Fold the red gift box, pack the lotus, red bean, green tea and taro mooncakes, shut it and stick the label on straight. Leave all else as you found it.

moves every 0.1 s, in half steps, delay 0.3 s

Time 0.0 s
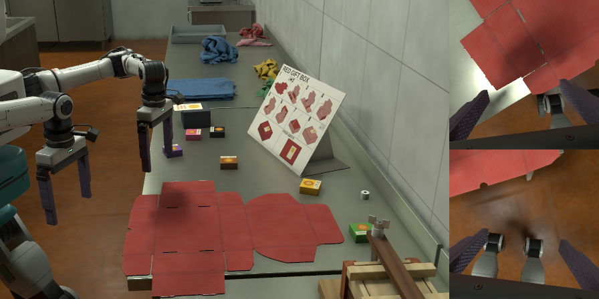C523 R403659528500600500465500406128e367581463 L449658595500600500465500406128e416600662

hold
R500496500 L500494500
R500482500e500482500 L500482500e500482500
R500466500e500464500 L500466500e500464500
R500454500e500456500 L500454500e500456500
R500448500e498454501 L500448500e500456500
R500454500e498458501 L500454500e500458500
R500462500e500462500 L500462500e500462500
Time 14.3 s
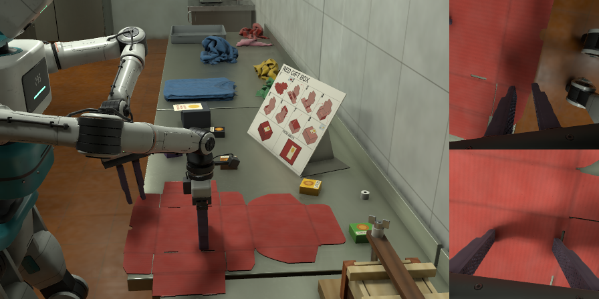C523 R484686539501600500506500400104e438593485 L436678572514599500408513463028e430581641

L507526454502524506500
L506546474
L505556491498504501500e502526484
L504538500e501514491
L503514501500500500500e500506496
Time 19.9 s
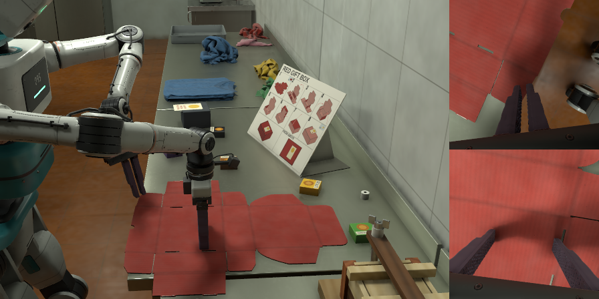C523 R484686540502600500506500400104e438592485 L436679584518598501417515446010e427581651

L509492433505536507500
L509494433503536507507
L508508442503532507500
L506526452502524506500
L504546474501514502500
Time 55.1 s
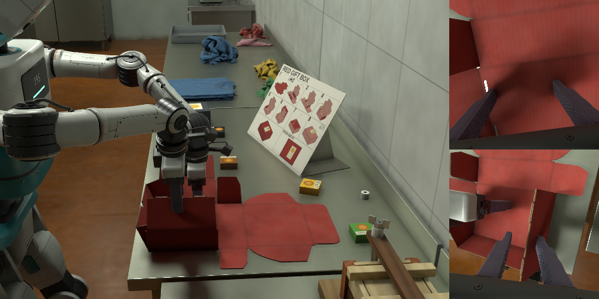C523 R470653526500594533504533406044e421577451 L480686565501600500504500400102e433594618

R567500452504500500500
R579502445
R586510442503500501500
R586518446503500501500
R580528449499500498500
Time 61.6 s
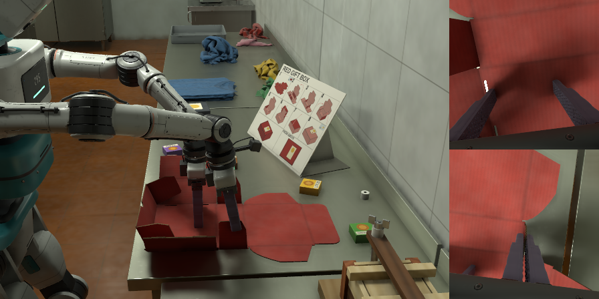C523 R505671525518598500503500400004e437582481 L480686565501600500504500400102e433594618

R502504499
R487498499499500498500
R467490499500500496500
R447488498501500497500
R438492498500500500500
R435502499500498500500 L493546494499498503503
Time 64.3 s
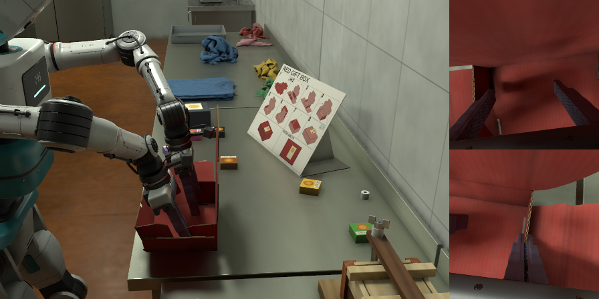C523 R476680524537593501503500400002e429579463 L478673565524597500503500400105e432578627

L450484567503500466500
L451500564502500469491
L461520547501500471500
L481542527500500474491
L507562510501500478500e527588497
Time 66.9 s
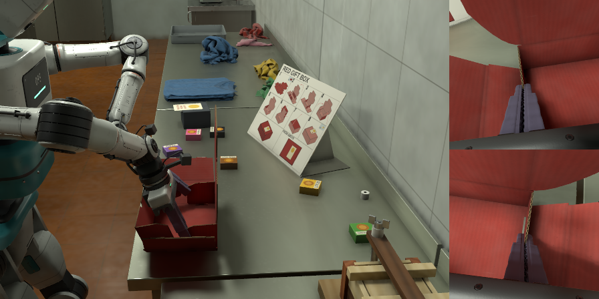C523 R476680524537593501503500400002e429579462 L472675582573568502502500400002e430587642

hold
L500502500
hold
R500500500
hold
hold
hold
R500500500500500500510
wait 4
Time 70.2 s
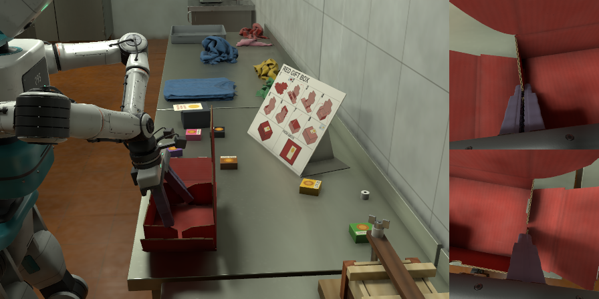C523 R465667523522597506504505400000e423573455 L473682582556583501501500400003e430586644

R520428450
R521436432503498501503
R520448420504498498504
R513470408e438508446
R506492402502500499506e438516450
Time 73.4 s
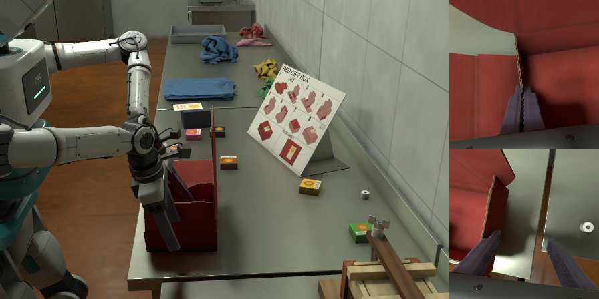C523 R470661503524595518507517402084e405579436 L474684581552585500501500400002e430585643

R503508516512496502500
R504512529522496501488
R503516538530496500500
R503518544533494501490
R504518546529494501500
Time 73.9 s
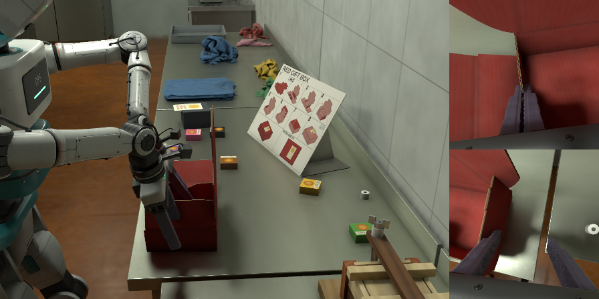C523 R470661505523594524509523403080e405579436 L474684581552585501501500400002e430585643

R501518549520496500488e511512506
R496518552e524498516
R489520552494500500485
R489518550481504501500
R490524539473506503495
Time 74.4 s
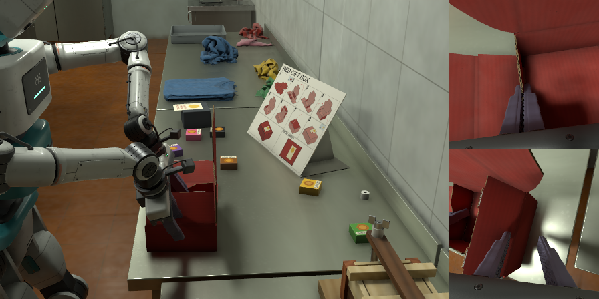C523 R470665517521586547512546412049e404585435 L474684581552586501501500400002e430585643

R496528526470506502500
R499534507468506501497
R501542497466508501500
R501554497466508501500
R502560499468506502500
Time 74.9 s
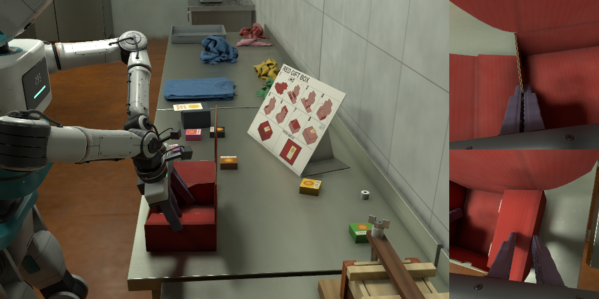C523 R469667526523592532509530405029e416580445 L474684582552586500501500400002e430584643

R503558501477504501504 L500514500499498503540
R503556501487502501500e528514545 L500508500
R501550502496500502473e515516526 L502504499498500501500
R501522493e501512497 L501502497
R501496482e491496484 L503498501
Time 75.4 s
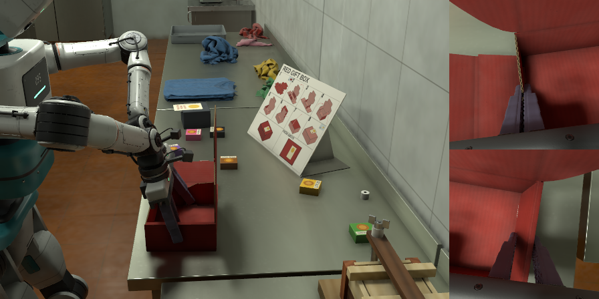C523 R469679526525597501502501400027e429579462 L474684582552586500501500400002e430584643

R502488484e493494488 L502472504
R500494496 L501442502
L502414499
L501408497500500500495e484440513
L502424490498500505500e486450508
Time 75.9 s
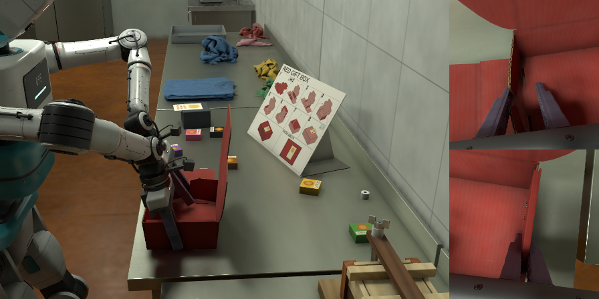C523 R469683524524597500502500400009e430580463 L474679581552586500501499400042e429583644

R500500500 L503452481493502514485e491474508
R502510499 L507474471488504523500e497492503
R500520500 L508488462484504529484e502506499
R500522500 L506492458483504531500e506514493
R501520502500500500505 L506492458481506532491
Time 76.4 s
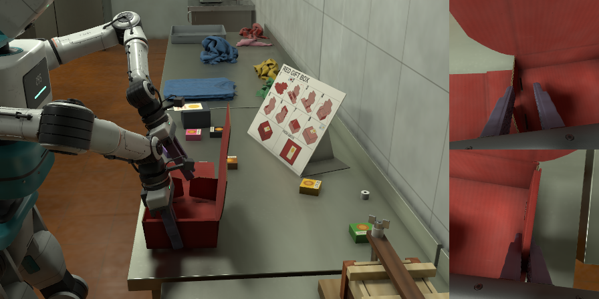C523 R469683524524597500502500400009e430580463 L475660579545589496500495400027e426570648

R500522500500500500500 L508494457481506532500
L509496455480506530491
L509496444479506528500
L508498431479504526500
L510504415479502517500
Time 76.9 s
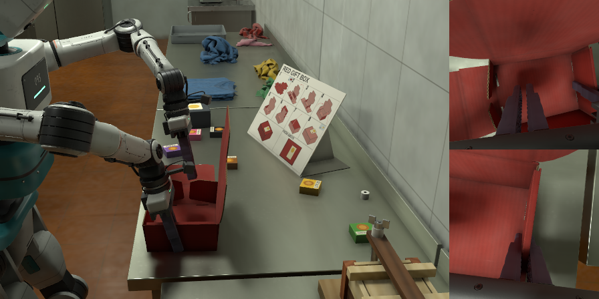C523 R469685524524597500502500400009e430582463 L476658568520596480499480402009e428575645

L511508402479502507500e512530445
L510510396478500500500e512530441
L510512396480500500500e506530441
L509514407480500500500
L509518423484500498500
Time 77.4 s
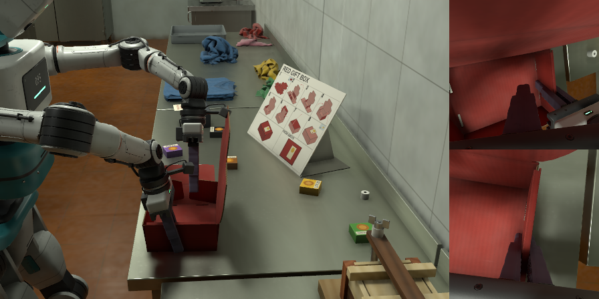C523 R470685524525597500502500400009e430582463 L478658545500591459501459409000e432586632

L508532453490498498500
L505544481
L503544497497500499500
L502540499
L503546501
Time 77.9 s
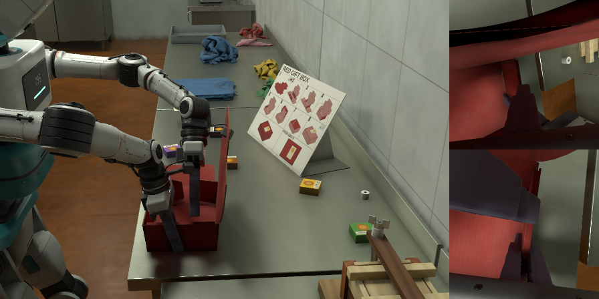C523 R470685524525597501502500400009e430582463 L480664525501585447501447415000e433595618

L503556501
L503558501
hold
hold
hold
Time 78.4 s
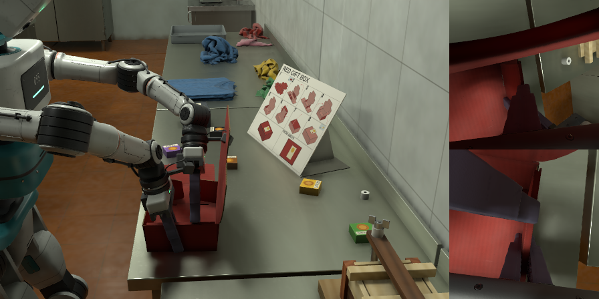C523 R470685524525597501502501400009e430582463 L480666524501583444501444417000e433599619

hold
L501556502
hold
hold
hold
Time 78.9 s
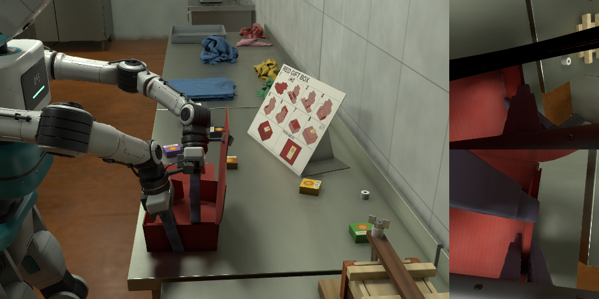C523 R470685524525597501502501400009e430582463 L480666524501582443500443418000e433600619

hold
hold
hold
hold
hold
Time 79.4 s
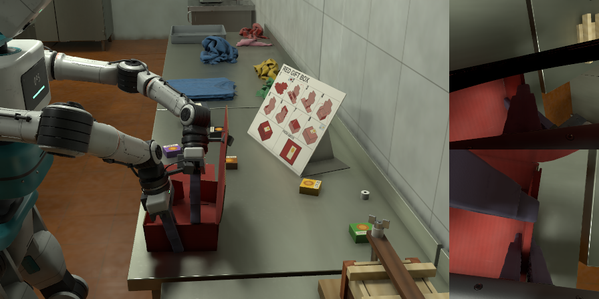C523 R470685524525597501502501400009e430582463 L480666524501582443500443418000e433600619

L500554500
hold
hold
hold
hold
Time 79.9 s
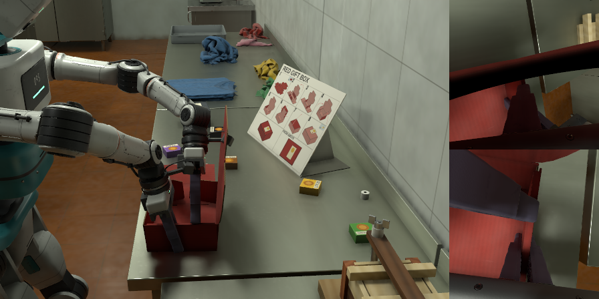C523 R470685524525597501502501400009e430582463 L480667524501582443501443418000e433600619

R498520501499500503506 L496558502
L493562503
hold
L491562504
hold
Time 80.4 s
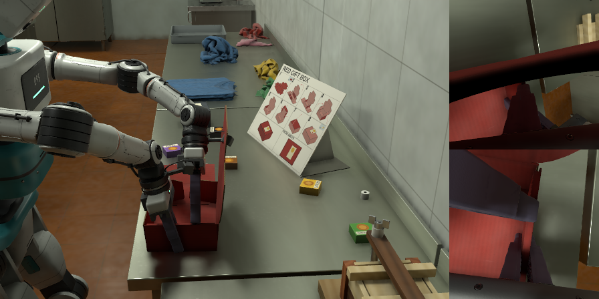C523 R470685524525597501501500400009e430582463 L480667524501582443501443418000e433600619

hold
hold
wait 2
L491568504e499512481
L489574505
hold
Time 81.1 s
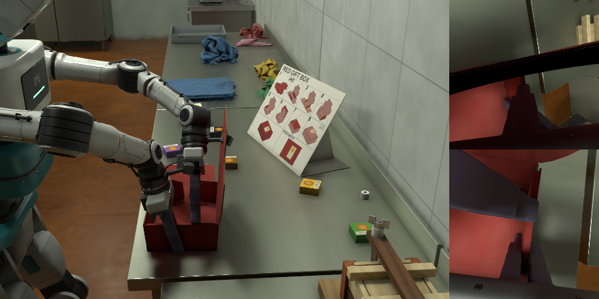C523 R470685524525597501501500400009e430582463 L480667525502582442501442418000e433600620

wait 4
R498520501499500503490 L489570505
L489566505
hold
L489564505
hold
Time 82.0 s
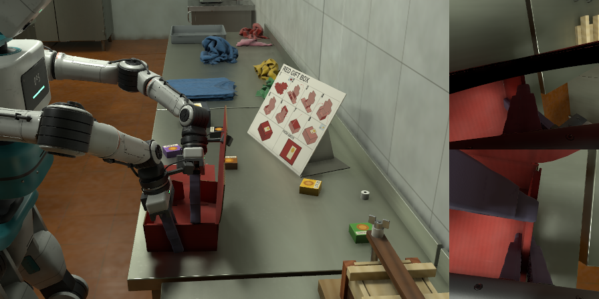C523 R470685524525597501501500400009e430582463 L480667525502581442501442419000e433600621

hold
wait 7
R500508500500500500500 L491540504
R503498501500500500519 L493514503
R503496501 L496490502
L497468499507500501500
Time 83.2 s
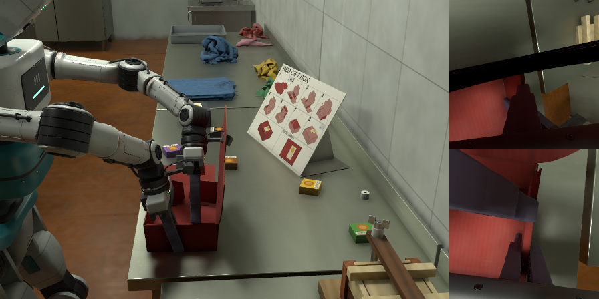C523 R470685524525597501501501400009e430582463 L480667525502582442501442418000e433599621

L502466499
L500488500
hold
hold
hold
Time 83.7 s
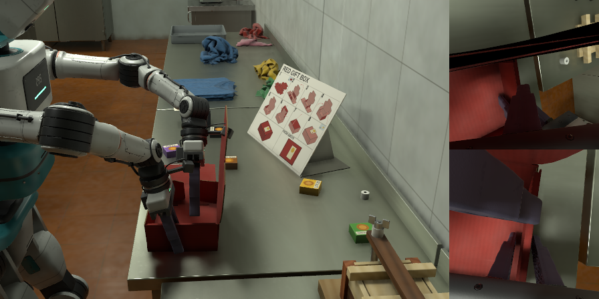C523 R470684524525597501501500400028e430581463 L480661525501584446501446416000e433595619

hold
hold
L498502501
R497502499 L496500500
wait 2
R500502500
hold
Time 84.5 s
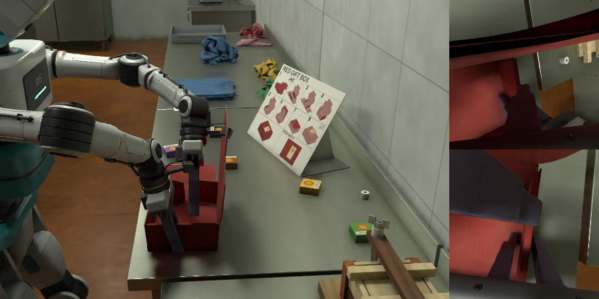C523 R470684524525597501501500400028e430581463 L479661524501585447501447415000e433595619

L500500504500500500510
L498494531506500498506e500478526
L495488561510500498508
L494484587514498496500
R500502500500500500472 L493484603516498496500
R498502501 L491486608516500496500e486462575
R496500502499500503500 L487492608516500496504
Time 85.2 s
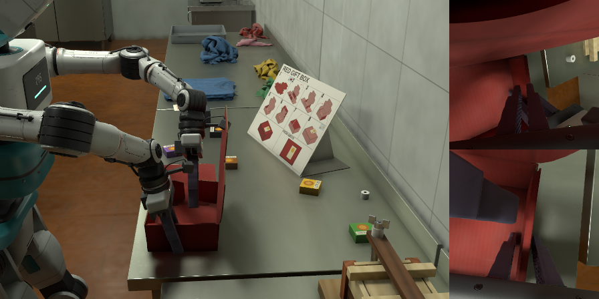C523 R470684524525597501501501400028e430581463 L479659534502587451501451413010e433591625

L483496609514500496500
L481498610511500495500
L481502608508500494500e464482578
L481504608508498494500e455482580
L478508607509498496500e453492574
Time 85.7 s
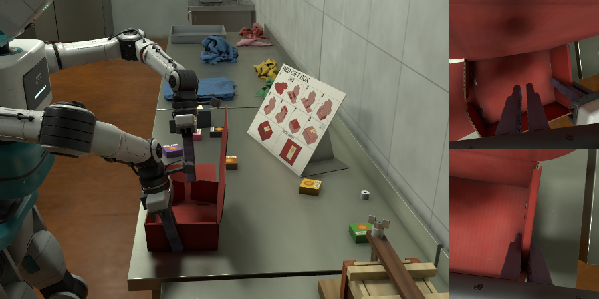C523 R469685524524597500501500400009e430581463 L475657564507593463500463407010e428582647

R500504500 L478512607509500496500e451496569
R500512500 L482514607511500495500
R500522500 L489514607510498493500
R497524499 L492516610508498494500
L498520607509500496500
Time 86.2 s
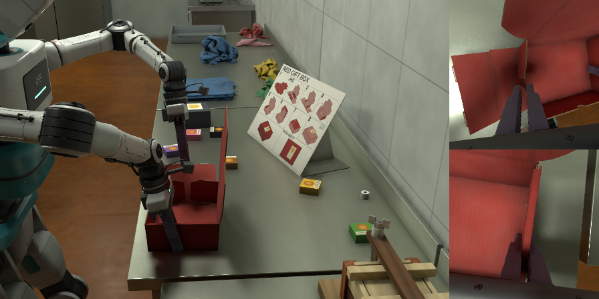C523 R469685524524597501501500400009e430581463 L470658594513595470499470405010e416579669

R497524499 L500526602511500495500e453506537
L499536590511498495503e459506531
L499560559510498493500e480518515
L502582530510498493504e501524502
L502584510508498494500
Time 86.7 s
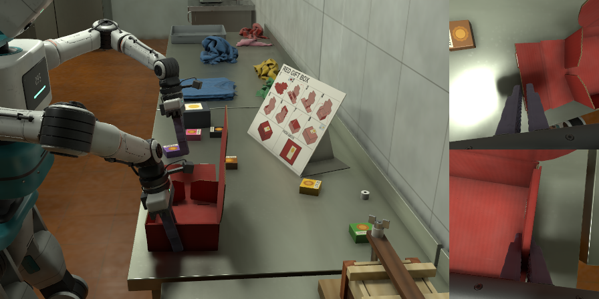C523 R469685524524597500501500400009e430582463 L467663620519596478498478402010e400581684

L503570497507500495505
L502528480504500498500
L503482466502500499508
L505452461500500500500
L504442459500500500516
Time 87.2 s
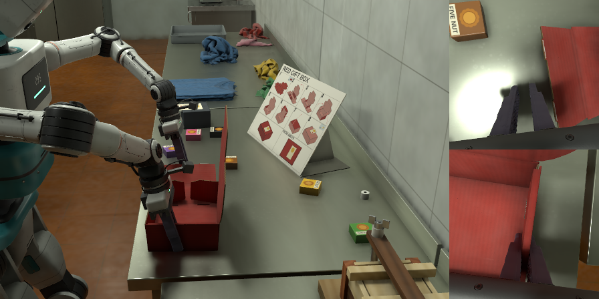C523 R469685524525597500501500400009e430582463 L467682628524596486498486401019e400588685

L504442457e515468485
L502444454499500503534
L504450448496500502500
L506460441496500500520
L507470439496502500500
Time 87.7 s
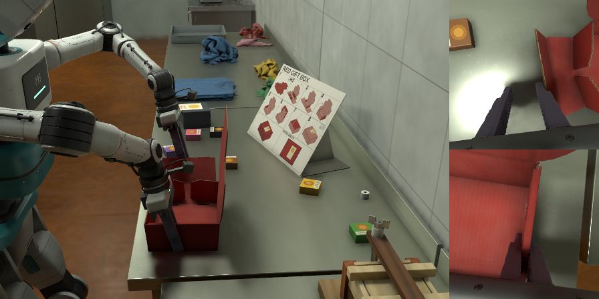C523 R469685524525597500501500400009e430582463 L467669618525596487498487401053e404583681

L505480446496502500500
L504492468
L503498486
hold
L503502501498500501500
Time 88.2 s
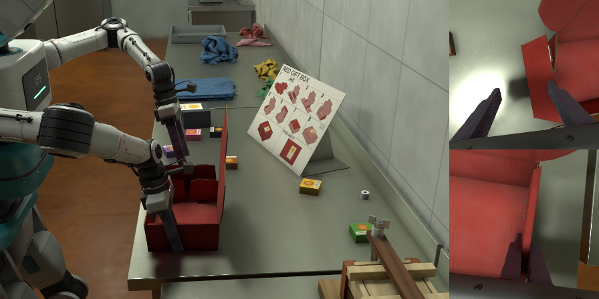C523 R469685524525597501501501400009e430582463 L468660604525596484497484401083e410579675

hold
hold
hold
hold
L504502500
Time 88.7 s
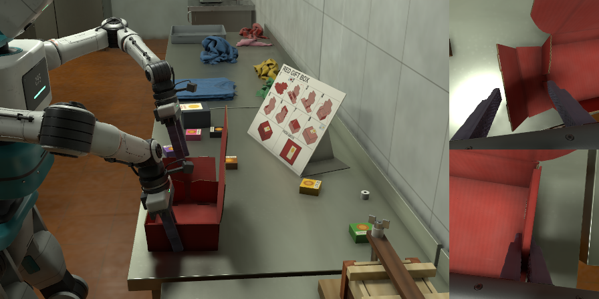C523 R469685524525597500501500400009e430582463 L468660603525595483497483401083e410579675

hold
L504502500
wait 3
L502484521489502500472
L502470545480504500460
L500480567472506501460
